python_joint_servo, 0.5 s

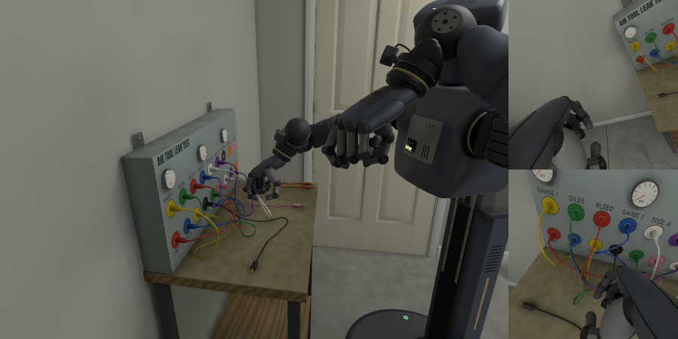R joints 64 26 -62 109 38 -98 105, 557 -39 978, 8 40 -91, 86 -50 -14, 11, tips 17 28 106, 17 66 108, 6 43 74, -10 40 66, -22 39 60. L joints 94 68 -53 119 83 -101 46, 457 301 1188, 0 0 -100, -100 1 0, 11, tips 18 -28 106, 17 -66 108, 6 -43 74, -10 -40 66, -22 -39 59. Torso joints 681. Base. Camera 682 734 1369, -13 -93 -35, -99 15 -5
right.servo_j([1.119, 0.446, -1.084, 1.909, 0.665, -1.712, 1.829])
right.gripper.move(0.011)
right.move_thumb(0.017, 0.028, 0.106)
right.move_index(0.017, 0.066, 0.108)
right.move_middle(0.006, 0.043, 0.074)
right.move_ring(-0.010, 0.040, 0.066)
right.move_little(-0.022, 0.039, 0.060)
left.servo_j([1.639, 1.188, -0.920, 2.082, 1.442, -1.756, 0.808])
left.gripper.move(0.011)
left.move_thumb(0.018, -0.028, 0.106)
left.move_index(0.017, -0.066, 0.108)
left.move_middle(0.006, -0.043, 0.074)
left.move_ring(-0.010, -0.040, 0.066)
left.move_little(-0.022, -0.039, 0.059)
torso.move(0.681)
base.move(0.000, 0.000, 0.000)

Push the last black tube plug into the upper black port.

right.servo_j([1.107, 0.175, -1.264, 1.611, 0.412, -1.536, 1.859])
right.move_thumb(0.017, 0.029, 0.107)
right.move_index(0.017, 0.065, 0.108)
right.move_little(-0.021, 0.039, 0.060)
left.servo_j([1.640, 1.186, -0.919, 2.081, 1.443, -1.758, 0.809])
left.move_thumb(0.018, -0.029, 0.106)
left.move_index(0.017, -0.065, 0.107)
left.move_middle(0.006, -0.044, 0.074)
left.move_ring(-0.010, -0.040, 0.067)
left.move_little(-0.021, -0.040, 0.058)
